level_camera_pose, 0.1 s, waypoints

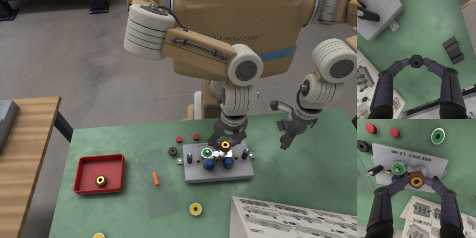R 116 631 331, 0 100 0, 97 0 23, 31, tips 0 -23 146, 0 24 146. L 310 643 354, 0 100 0, 50 0 86, 25, tips 0 21 146, 0 -21 147. Base. Camera 731, -4 82 56, 100 5 0
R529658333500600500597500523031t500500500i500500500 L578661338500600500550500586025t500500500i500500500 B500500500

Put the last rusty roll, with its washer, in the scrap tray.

R501654330499600500597500523017t500510497i500484495 L577661338500600500550500586011t500484495i500524490
